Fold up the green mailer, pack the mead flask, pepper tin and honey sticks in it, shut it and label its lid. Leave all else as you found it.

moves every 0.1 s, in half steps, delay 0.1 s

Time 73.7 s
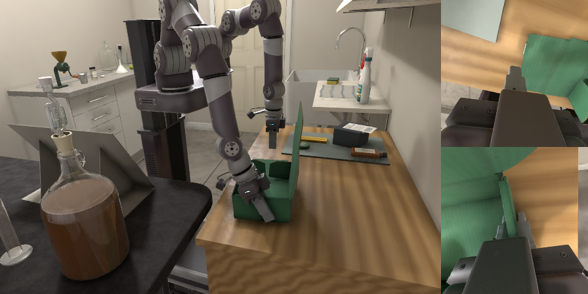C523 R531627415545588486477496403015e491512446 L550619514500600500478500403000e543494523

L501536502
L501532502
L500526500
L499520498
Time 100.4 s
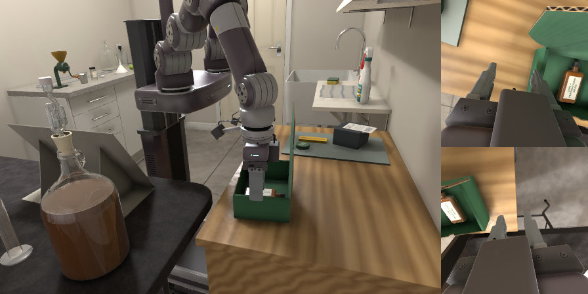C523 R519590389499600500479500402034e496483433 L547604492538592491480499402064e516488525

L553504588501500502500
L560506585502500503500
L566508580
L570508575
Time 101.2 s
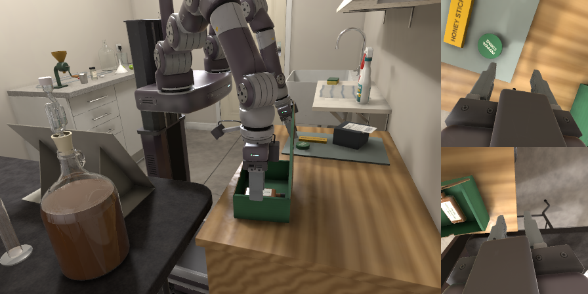C523 R519590389499600500479500402034e496483433 L578608526534594492480499402064e536490547

L561506554
L547504545
L530502530500500500500
L514500515
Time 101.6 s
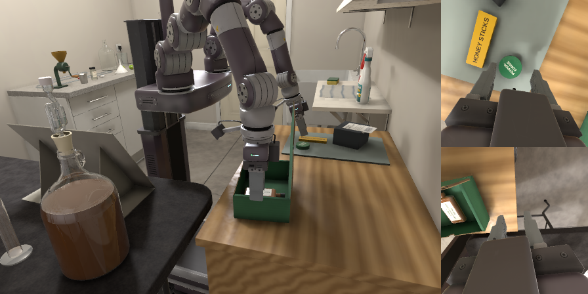C523 R519590389499600500479500402034e496483433 L587609533533594492480499402064e543492553

hold
hold
hold
hold
L500526500500500500512
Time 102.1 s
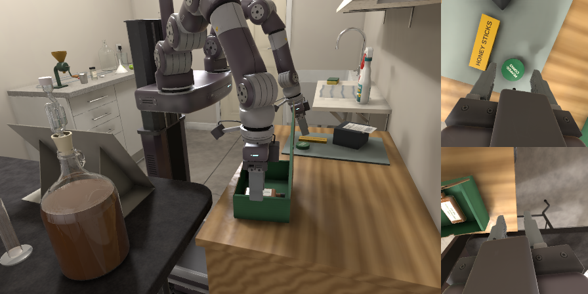C523 R519590389499600500479500402034e496483433 L587609534533594493480500402064e543492554

L500554500
R500498503e499502498 L500562503e510560493
L500556503
L500544503
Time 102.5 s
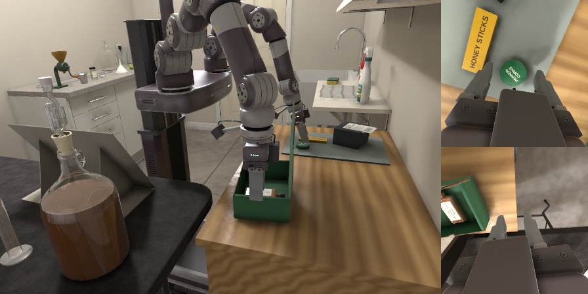C523 R519590389499600500479500402034e496483433 L588620534533594493480500402076e545503552

L497530502
L497514502
hold
hold
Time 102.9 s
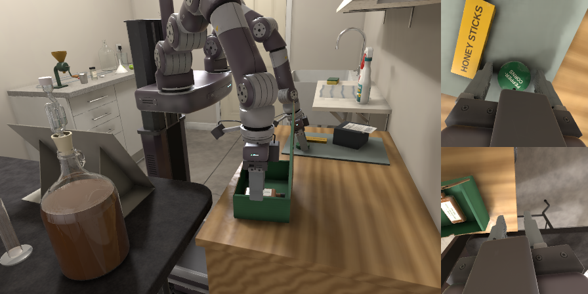C523 R519590389499600500479500402034e496483433 L588626534533594493480500402076e545508553

L500498503500500500496
hold
L500500503500500500496
hold
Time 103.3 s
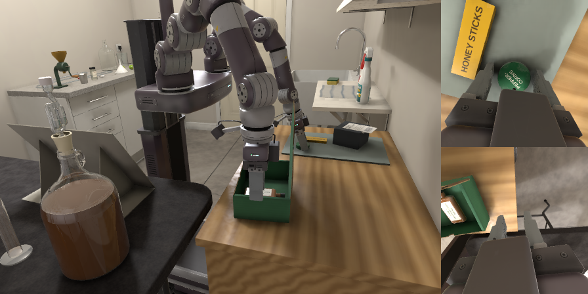C523 R519590389499600500479500402034e496483433 L588626534533594493480500402069e545508552

L498498501500500500496
hold
L498498501500500500496
hold
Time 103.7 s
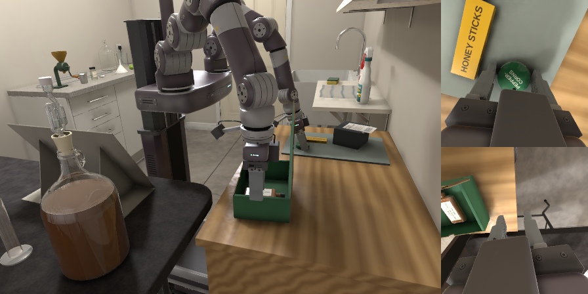C523 R519590389499600500479500402034e496483433 L588626534533594493480500402061e545508552

L500498503500500500496
hold
L500500503499500498496
hold
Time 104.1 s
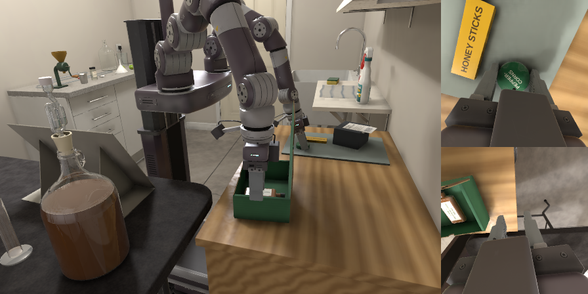C523 R519590389499600500479500402034e496483433 L588626534533594493480500402057e545508552

L498500501500500500496
Re502502499 Le498504501
L500500503500500500505e491506504
Re500502500 Le486508508
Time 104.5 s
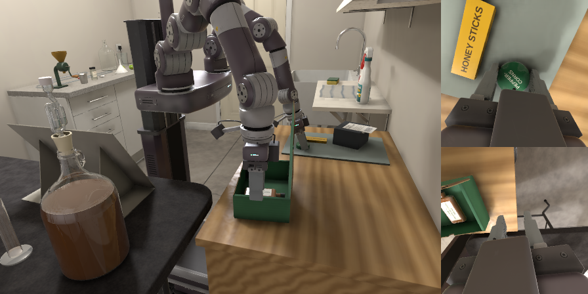C523 R519590389499600500479500402034e496483433 L588626534534594493480500402056e544508553

Re499500498 Le486510508
Re502500499 Le486510508
Le488508507
Re500502500 Le486510508
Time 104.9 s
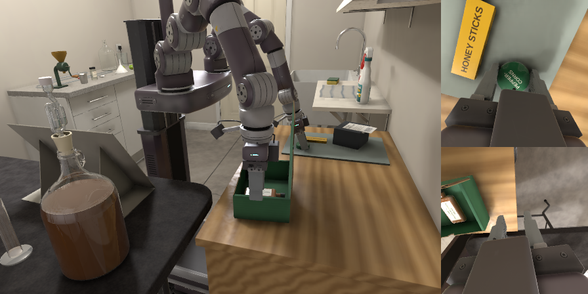C523 R518590389499600500479500402034e496483433 L588626534534594493480500402056e541510555

Re500498500 Le484512509
L498484501
L498462501
L496434498500502500500
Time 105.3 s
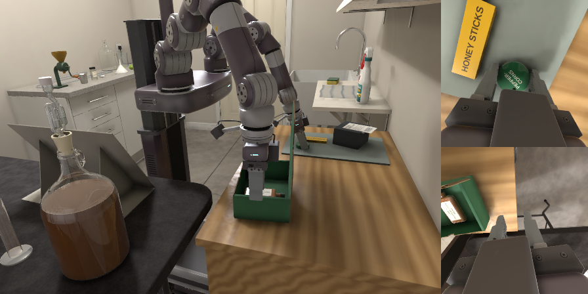C523 R519590389499600500479500402034e496483433 L588623534534594493480500402056e538508556

L490414493500504500500
L471422479500514500500
L447448457501526502500
L433470443500534503500
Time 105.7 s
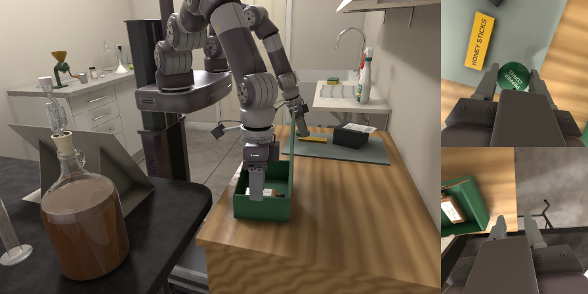C523 R518590389499600500479500402034e496483433 L583608530534594491472501404056e534493555

L428482439500536503500
L427488440498536501500
L425488439498538501500
L427488438498538501500
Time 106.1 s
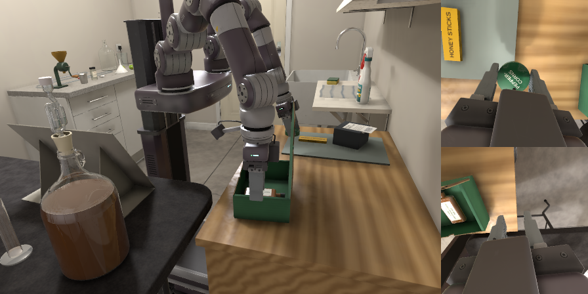C523 R519590389499600500479500402034e496483433 L568604516530594483448501415056e526489551

L429490434498538501500
L431492427498536501500
L435492419500536503500
L445492411500534503500
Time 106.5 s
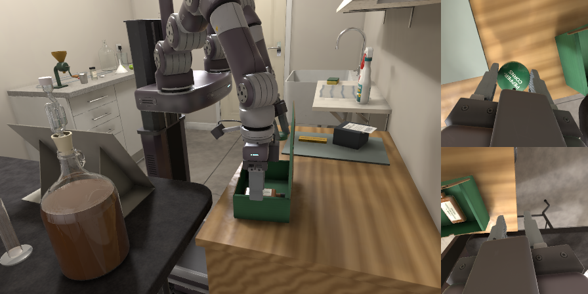C523 R519590389499600500479500402034e496483433 L552602498523594475425501434056e521487543

L452494408500532500500
L458496406500530500500
L465498401498528501500
L473498415498522501500
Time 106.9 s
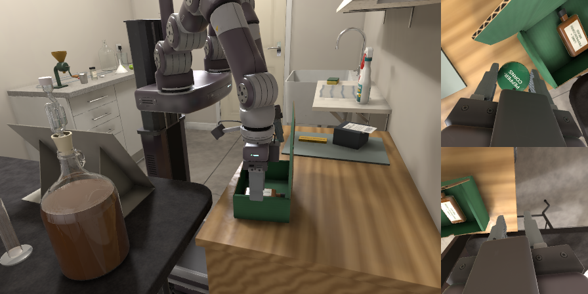C523 R519590389499600500479500402034e496483433 L544601480517594472413501450056e521486525

L480498437497516500500
L485498451497512500500
L486498455498512501500
L485500454500512500500
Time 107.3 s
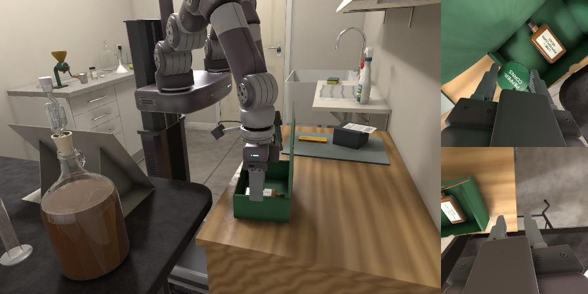C523 R519590389499600500479500402034e496483433 L540601465514594469408501461056e521486515

L482500441500516500500
L480496427498520501500
L475496418497522502500
L472496408498522501500
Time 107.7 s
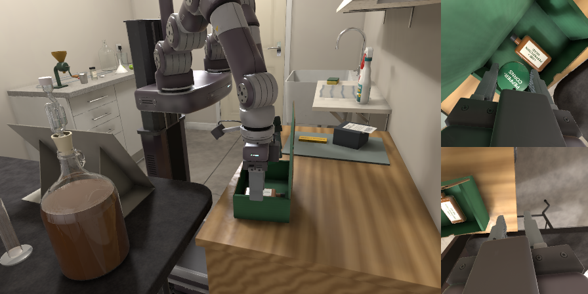C523 R519590389499600500479500402034e496483433 L536601451510594468404501473056e518493510

L471496406497522500500
L473496412497522500500
L478496426497520500500
L485496441497516500500
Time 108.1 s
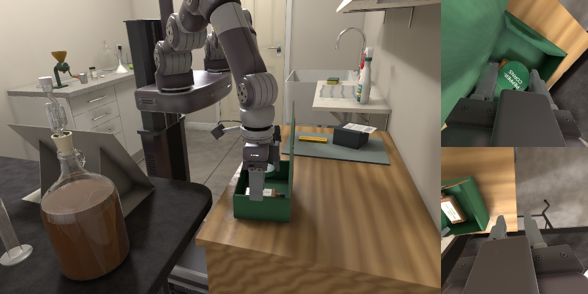C523 R519590389499600500479500402034e496483433 L530601432504594467401500489056e516507505

L492496466
L496496488
hold
hold
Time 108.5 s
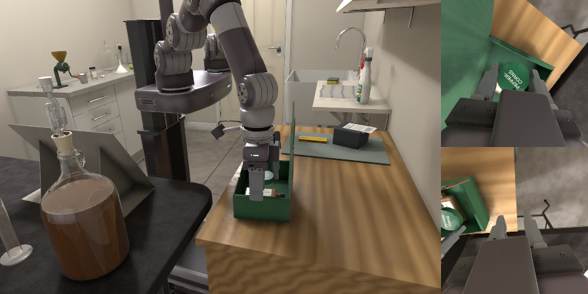C523 R519590389499600500479500402034e496483433 L528601425502594466400500494056e515512504

hold
hold
L502496503500502500500
hold
L500496503500500500500
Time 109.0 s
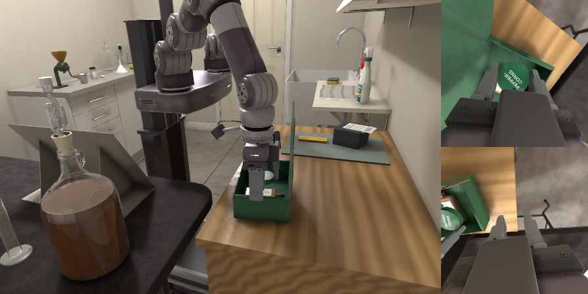C523 R519590389499600500479500402034e496483433 L529601425502594466400500495056e515512504

L498496504
hold
hold
L497522502
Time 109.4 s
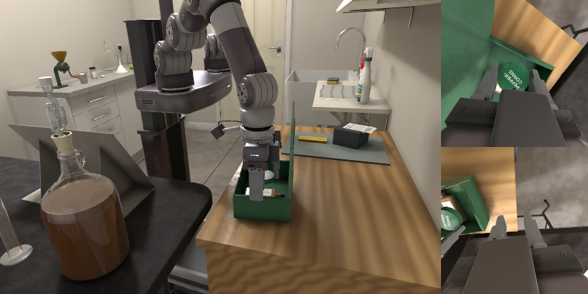C523 R519590389499600500479500402034e496483433 L529601425502594466400500494056e515512504

L494550502
L494572502
L495582504
L498576504
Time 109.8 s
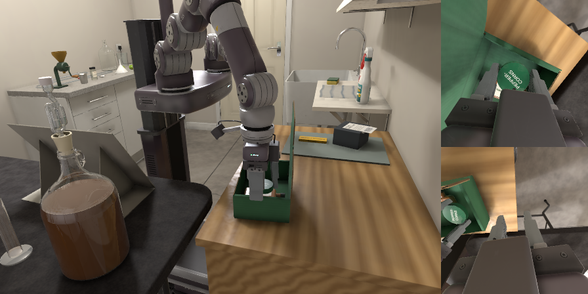C523 R519590389499600500479500402034e496483433 L528613425502594467400500494056e515526503

L498562504
L500542503
L500528503
L500512503
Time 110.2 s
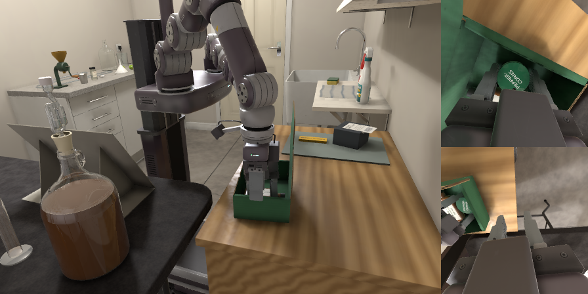C523 R519590389499600500479500402034e496483433 L528626425502594466400500494056e514539505

hold
hold
L499500506500500500510
hold
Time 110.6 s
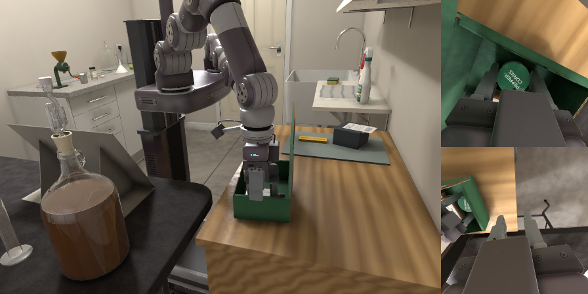C523 R519590389499600500479500402034e496483433 L528627425502594466400500494056e514540505

hold
L498498504
L498494504
L498472504
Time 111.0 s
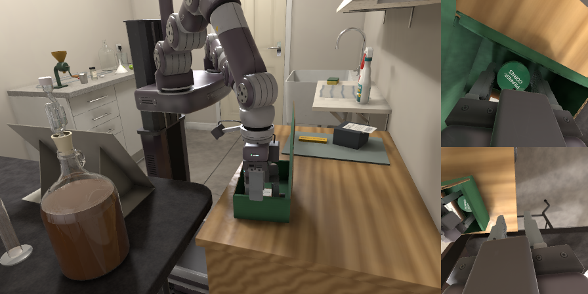C523 R519590389499600500479500402034e496483433 L528627425502594466400500494066e514540505

L500444503
L500418503
L499404508
L504416535501494502500
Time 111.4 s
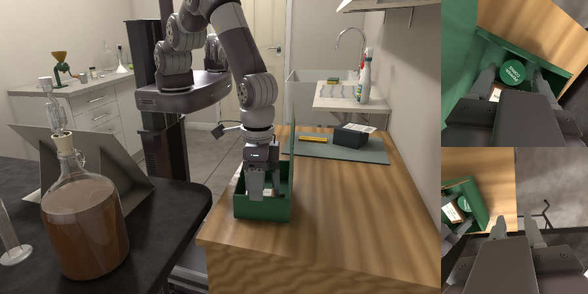C523 R519590389499600500479500402034e496483433 L528611425502594466400500494066e515520503

L510440565504488502500
L514468590505486504500
L516488603505484504500
L518498609507482502500
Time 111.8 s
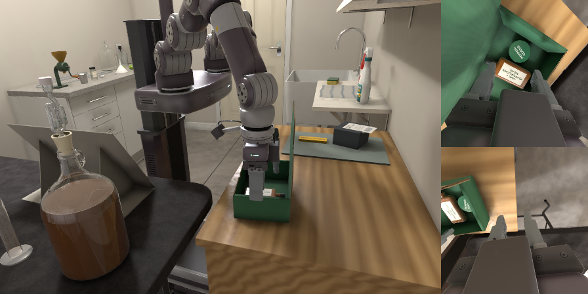C523 R519590389499600500479500402034e496483433 L531603442504595468401498484066e517498508

L520500611508482504500
L518500609506482505500
L518500609505482504500
L517500608505482504500
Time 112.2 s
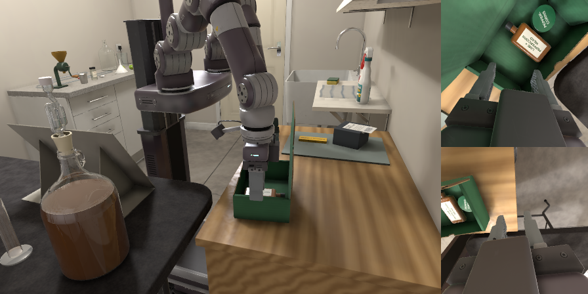C523 R519590389499600500479500402034e496483433 L535603465505596472404497471066e521487514

L518500605505482504500
L518502609505482504500
L521504613508482504500
L527504611508480504500
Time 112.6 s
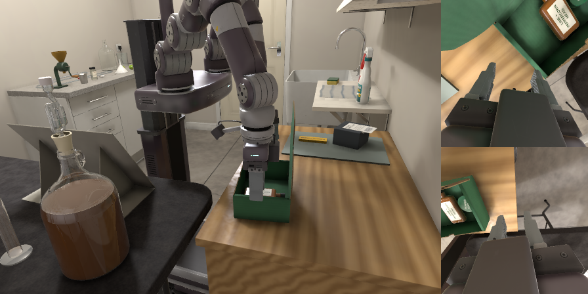C523 R519590389499600500479500402034e496483433 L539603488506597476409495458066e524484527

L536504606506480505500
Re499502498 L548506602506478505500e540494545
L559508596508474504500e552494531
L569508586510472503500
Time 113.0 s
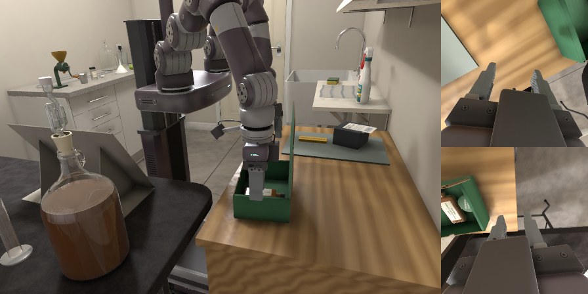C523 R519590389499600500479500402034e496483433 L550604509506598482418494444066e532483539

L577508574508472504500
L583510572509472506500
L585510568509472506500
L584510567508474504500
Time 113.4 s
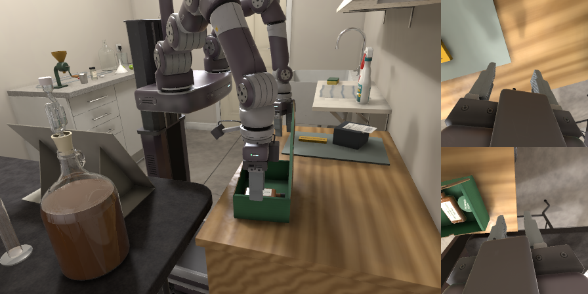C523 R519590389499600500479500402034e496483433 L567606524504599489431495428066e549482543

L585510568508474504500
L584512570508472504500
L584512570508472504500
L581510566507474502500
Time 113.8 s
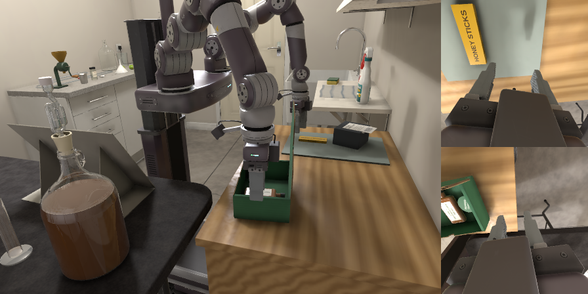C523 R519590389499600500479500402034e496483433 L586608538502600495447496415066e563485552

L576508563508474501500
L565506551507478502500
L550506539507484502500
L531504524504490499500
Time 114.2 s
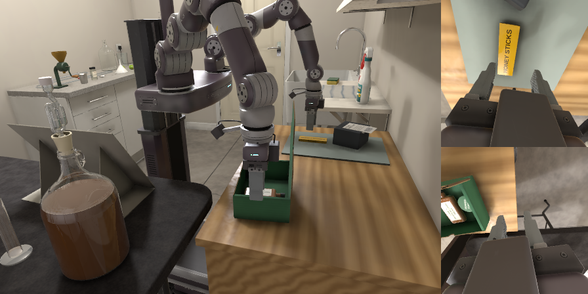C523 R519590389499600500479500402034e496483433 L600610549500600499461499408066e569491559

L511500511502496499500
L501498504
hold
hold
